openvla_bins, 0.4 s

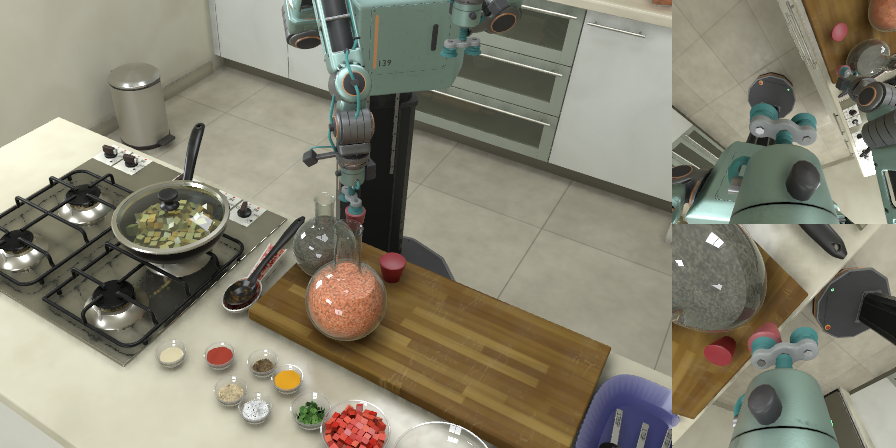R 32 -43 1424, -1 78 63, -38 -58 72, 0. L 238 -326 1287, -1 77 64, -98 13 -17, 40. Camera 999, 1 -77 -64

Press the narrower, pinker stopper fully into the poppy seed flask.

125 104 103 129 128 128 0 128 128 128 128 128 128 255
